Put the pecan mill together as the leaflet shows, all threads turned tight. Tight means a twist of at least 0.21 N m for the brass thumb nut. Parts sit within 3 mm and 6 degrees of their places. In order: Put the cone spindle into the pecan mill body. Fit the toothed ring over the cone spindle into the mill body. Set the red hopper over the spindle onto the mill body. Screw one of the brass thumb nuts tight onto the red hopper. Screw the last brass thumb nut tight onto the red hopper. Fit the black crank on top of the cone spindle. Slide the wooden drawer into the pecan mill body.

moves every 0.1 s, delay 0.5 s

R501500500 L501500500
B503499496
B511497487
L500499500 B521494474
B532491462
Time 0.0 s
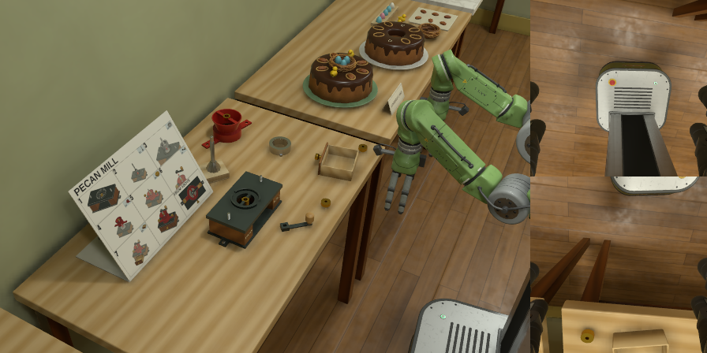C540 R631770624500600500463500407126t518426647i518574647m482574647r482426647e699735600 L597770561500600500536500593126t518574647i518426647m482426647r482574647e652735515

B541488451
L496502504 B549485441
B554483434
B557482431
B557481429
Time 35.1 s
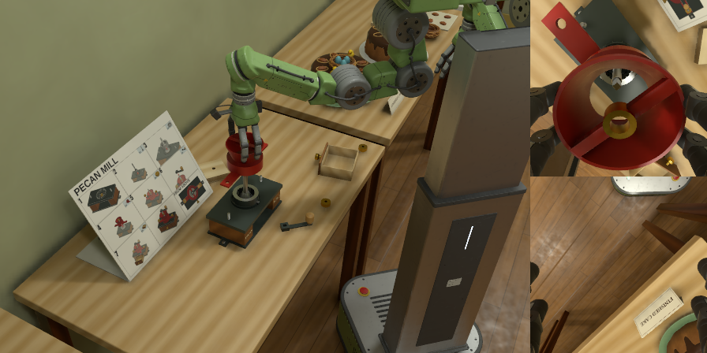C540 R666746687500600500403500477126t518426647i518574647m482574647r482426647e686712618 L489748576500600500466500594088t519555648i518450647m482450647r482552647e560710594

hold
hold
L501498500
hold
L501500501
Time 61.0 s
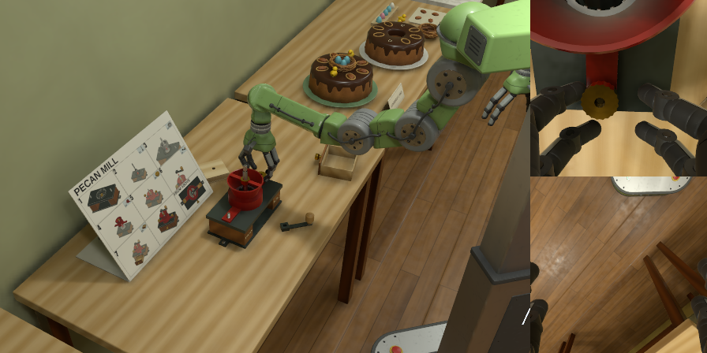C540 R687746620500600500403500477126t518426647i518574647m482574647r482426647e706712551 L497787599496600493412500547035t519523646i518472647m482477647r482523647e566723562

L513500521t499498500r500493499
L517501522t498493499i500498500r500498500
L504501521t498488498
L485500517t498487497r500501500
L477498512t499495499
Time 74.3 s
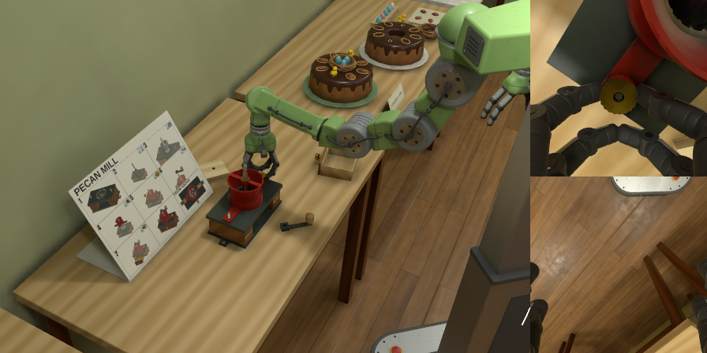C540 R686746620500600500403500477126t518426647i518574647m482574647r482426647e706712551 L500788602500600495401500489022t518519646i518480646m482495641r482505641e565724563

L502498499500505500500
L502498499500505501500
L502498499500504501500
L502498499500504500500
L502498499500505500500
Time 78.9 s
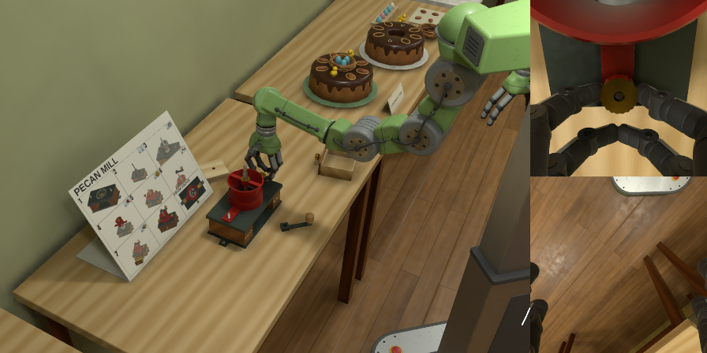C540 R686746620500600500403500477126t518426647i518574647m482574647r482426647e706712551 L503788601497600496416500555022t519519646i518481646m482495641r482505641e569725561

Li502534483
L501498499500501500500i502534483
L502498499500505500500i502534483
L502498499500508500500i502534483
L503498498500510500500i502533483
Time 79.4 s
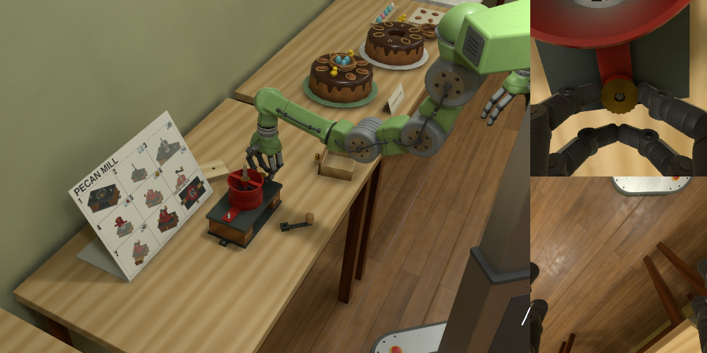C540 R686746620500600500403500477126t518426647i518574647m482574647r482426647e706712551 L503788601497600496421500562022t519520646i518481646m482495641r482505641e570726560

L503498498500510500500i502534483
L502498498500507500500i502533483
Li502534483
Li502533483
L502498500i502533483
L503498501500501500500i502533483
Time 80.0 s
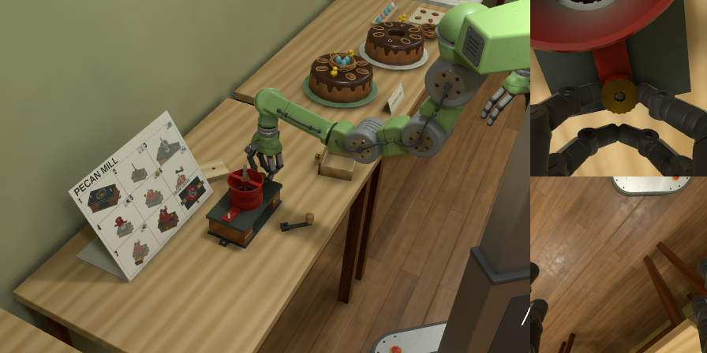C540 R686746620500600500403500477126t518426647i518574647m482574647r482426647e706712551 L504788600496600497429500571023t519520646i518481646m482495641r482505641e571726560

L504498500500506500500i502533483
L504498500500511500500i502533483
L505498499500513500500i502533483
L505498499500514500500t499476489i502533484
L505498499500514500500i502532484
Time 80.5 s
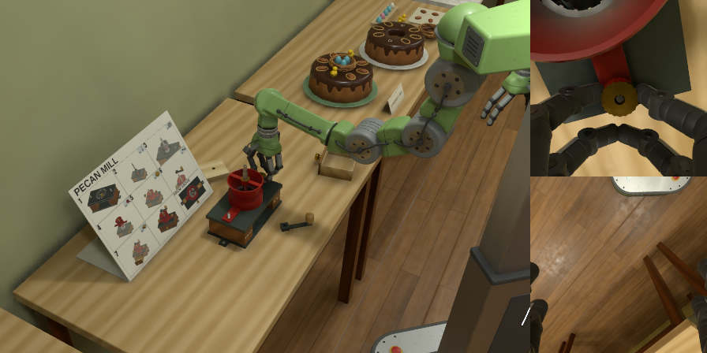C540 R686746620500600500403500477126t518426647i518574647m482574647r482426647e706712551 L504788600496600497432500573022t519519646i518481646m482495641r482505641e571726560

L505498499500514500500i503532484
L506498499500514500500i503532484
L506498500500513500500i503532484
L506498501500509500500i503531484
Li503530484
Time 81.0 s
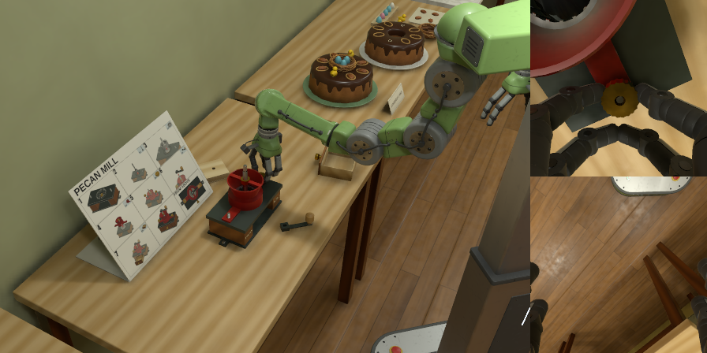C540 R686746620500600500403500477126t518426647i518574647m482574647r482426647e706712551 L504787599495600497449500586021t519519646i518482646m482495641r482505641e572726559

L508498502i503530484
Li503530484
L503498500500500500500i503530484
Li503530484
Lt499477489i503530485
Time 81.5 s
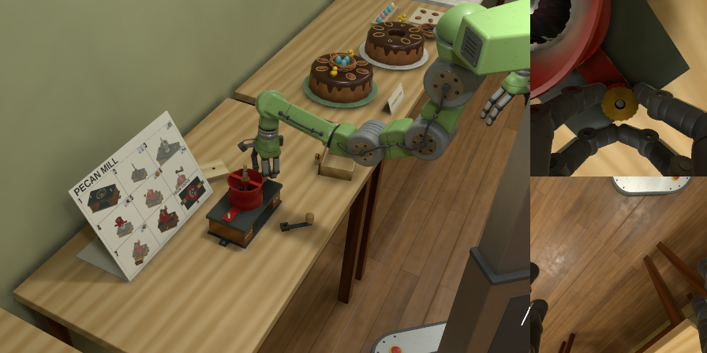C540 R686746620500600500403500477126t518426647i518574647m482574647r482426647e706712551 L503787598494600497464500593019t519518646i518483646m482495641r482505641e572726558

Li503529485
Lt499480491i503525488m500515492r500485492
Lt500492497i501511496m500507497r500493497
Lt500501500i500500501m500499500r500501500
Lt500501500i500499500m500498500r500502500
Lt500501500i500499500m500498500r500503500
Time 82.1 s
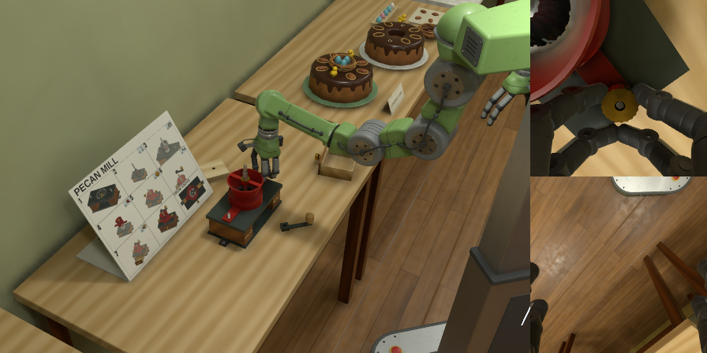C540 R686746620500600500403500477126t518426647i518574647m482574647r482426647e706712551 L503788598494600497464501593018t519518646i518484645m482495641r482505641e572726558

L503499500t499501499i500499499m500498500
Lt499503499i500497499m500495500r500505500
Lt499509500i500491500m500485503r500515503
Lt500509500i500489500m500484504r500516504
Lt500505501i500494501m500486504r500513504
L501499500500499500500t500499500m500492502r500508502
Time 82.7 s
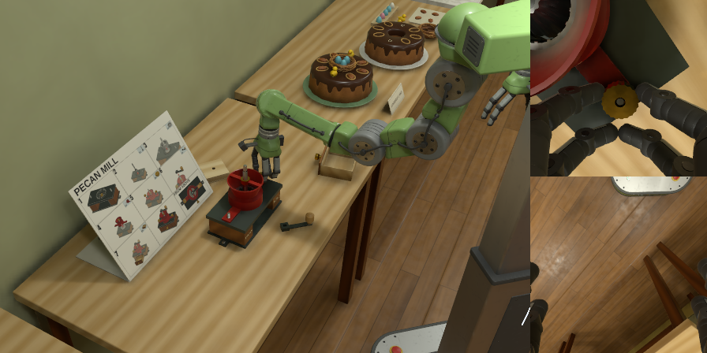C540 R687746620500600500403500477126t518426647i518574647m482574647r482426647e706712551 L504787598494600497464501593025t519521647i518480646m482492642r482508642e572726558

L503498502501489499500t500498500
L505498506501475500500i500501500m500498500
L504498507501467500500m500498500
L501499505500465500500
L497499503500465500500
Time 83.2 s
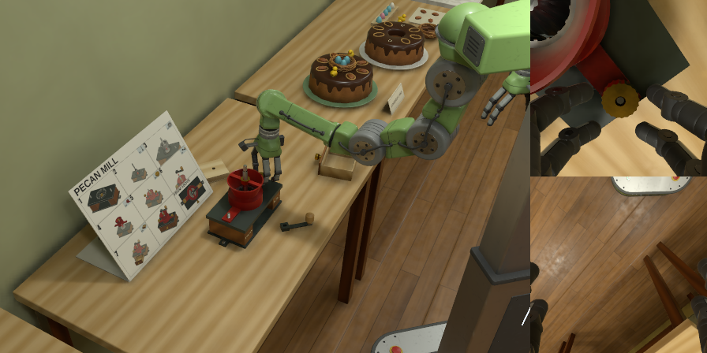C540 R686746620500600500403500477126t518426647i518574647m482574647r482426647e706712551 L504787598494600497463501593042t518530647i518471647m482475646r482525646e572726558

L496499502500466500500r500501500
L497499501500476500500
hold
hold
hold
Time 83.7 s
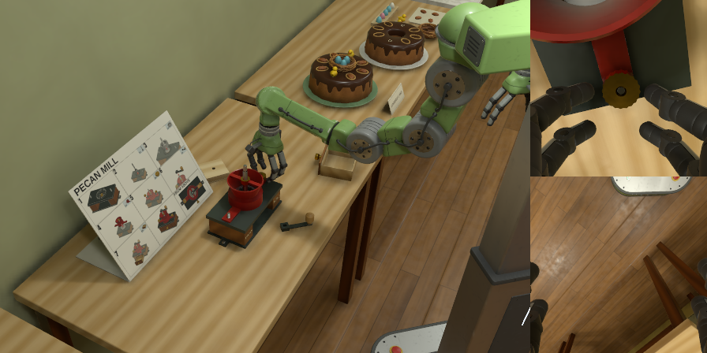C540 R686746620500600500403500477126t518426647i518574647m482574647r482426647e706712551 L504787601497600495420500560040t518528646i518472647m482472646r482527646e570726561

L500499499501500501500
L499500499
L499501499
L500500499
hold
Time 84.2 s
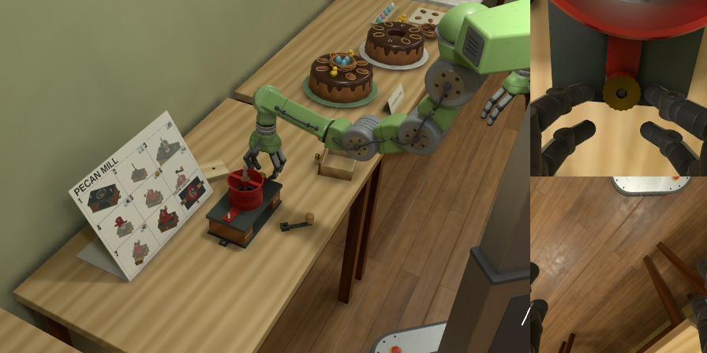C540 R686746620500600500403500477126t518426647i518574647m482574647r482426647e706712551 L503787602498600495409500542040t518528646i518472647m482472646r482528646e569725562

hold
Lt500495500i500506500m500505500r500495500
Lt500489500i500511500m500511500r500490500
Lt500488500i500512500m500511500r500489500
Lt500490500i500511500m500511500r500489500
Lt500493497i500512496m500509497r500491497
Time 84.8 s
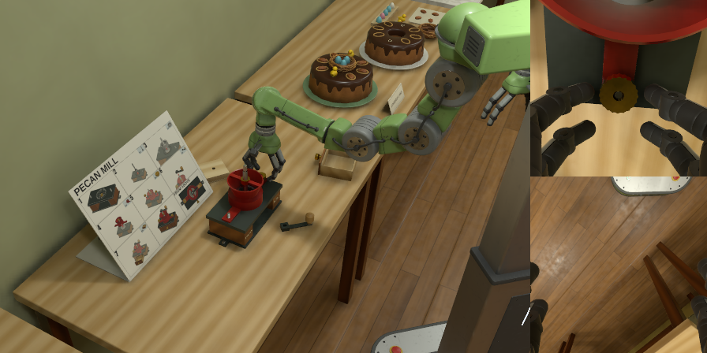C540 R686746620500600500403500477126t518426647i518574647m482574647r482426647e706712551 L503788602497600496409499542040t518528646i518472647m482472646r482528646e568725561

Lt500485493i500525488m500519491r500481491
Lt500479489i500533482m500524486r500476486
Lt500478489m500519489r500481489
Lt500474488i500535482m500518490r500482490
Lm500518491r500482491
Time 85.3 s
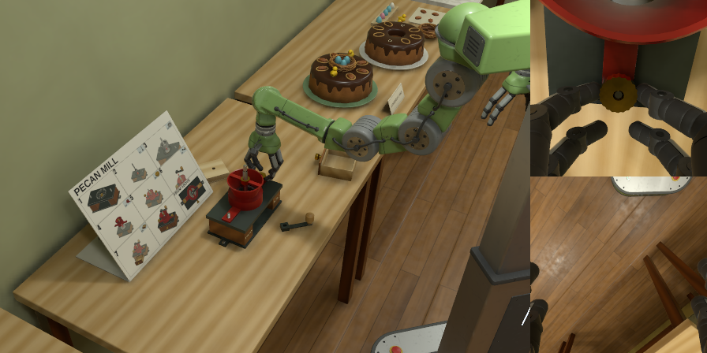C540 R686746620500600500403500477126t518426647i518574647m482574647r482426647e706712551 L502787602497600496409499542025t518520648i518479648m482486646r482514646e568725561

L501498499500503500500
L502498499500508500500
L503498499500512500500
L503498498500514500500
L503498498500515500500
L503499498500515500500
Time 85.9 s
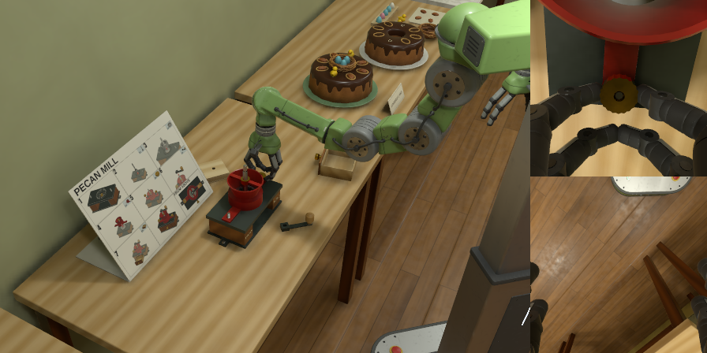C540 R686746620500600500403500477126t518426647i518574647m482574647r482426647e706712551 L503788602497600496410500544023t518519646i518481646m482495641r482505641e569725561

L502499498500512501500
hold
L501499499500502500500
hold
hold
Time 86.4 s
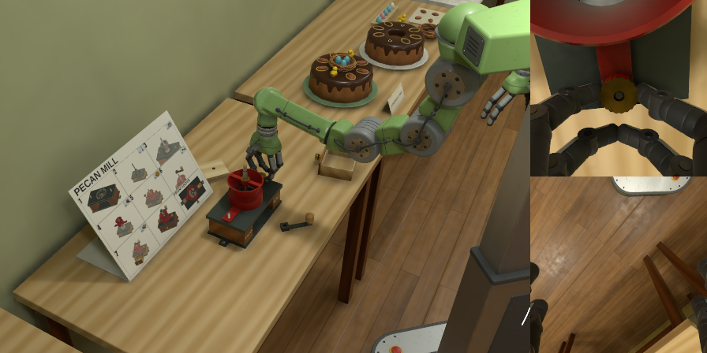C540 R686746620500600500403500477126t518426647i518574647m482574647r482426647e706712551 L504788601497600496423500564022t519519646i518481646m482495641r482505641e570726560

hold
L501499499500505500500
L502499499500509500500
L502499498500510501500
L502499498500510501500
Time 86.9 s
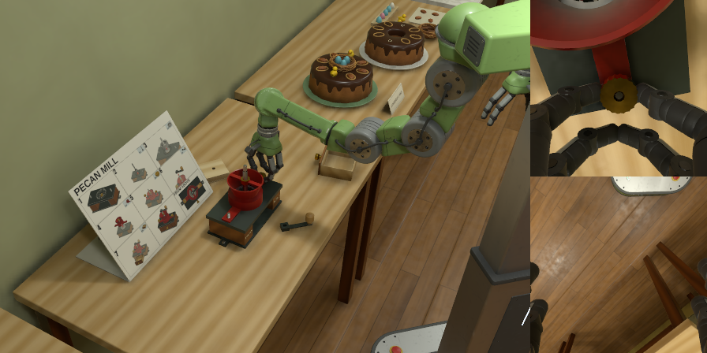C540 R686746620500600500403500477126t518426647i518574647m482574647r482426647e706712551 L504788601496600496426500567022t519519646i518481646m482495641r482505641e570726560

L501499499500507500500
hold
hold
L501499499500504500500
L501499498500506500500
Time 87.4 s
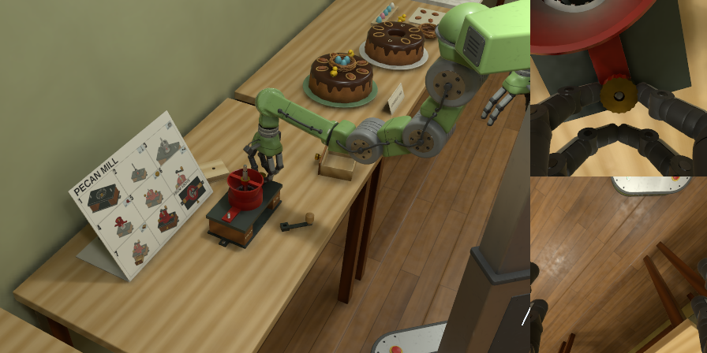C540 R686746620500600500403500477126t518426647i518574647m482574647r482426647e706712551 L504788600495600497435500576022t519519646i518481646m482495641r482505641e571726559

L501499498500507500500t499475489i501536482
L501499499501507500500i501536482
L502499500501505500500i501535482
Li502535482
Li502535482
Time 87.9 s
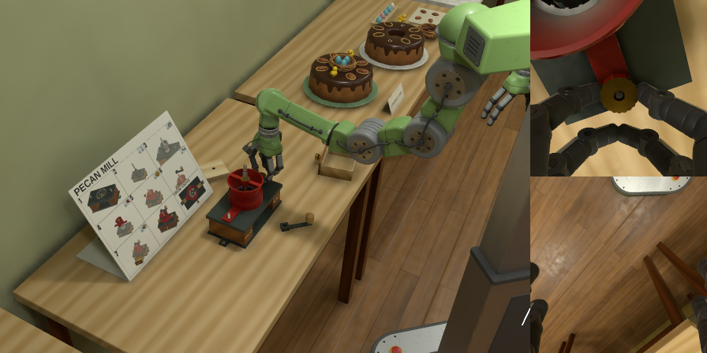C540 R686746620500600500403500477126t518426647i518574647m482574647r482426647e706712551 L504788600496600497439500579023t520519646i518480646m482495641r482505641e571726559

L503499501i502536482
Lt499482493i501528488m500514493r500486493
Lt500494498i501510497m500505498r500495498
Lt500501500i500499500m500499500r500501500
Lt500501500m500499500r500501500
Lt500501500i500499500m500499500r500501500
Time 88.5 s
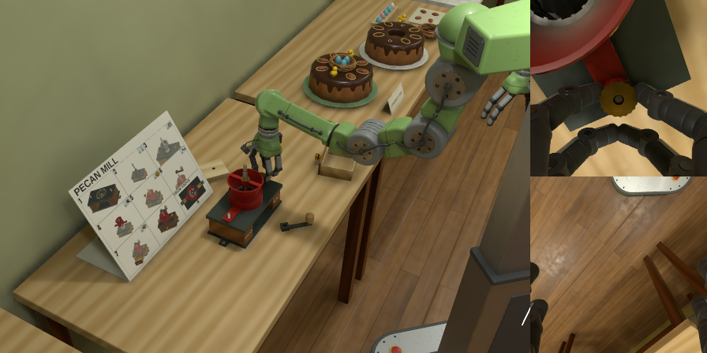C540 R686746620500600500403500477126t518426647i518574647m482574647r482426647e706712551 L504788600495600498444499583022t519519646i518480647m482494642r482506642e571726559

Lt500502500i500499500m500498500r500502500
Lt500506500i500496500m500492501r500508501
Lt499512500i500489499m500482503r500518503
Lt499509500m500481503r500519503
Lt499504500i500495500m500485503r500515503
Lm500491502r500509502
hold
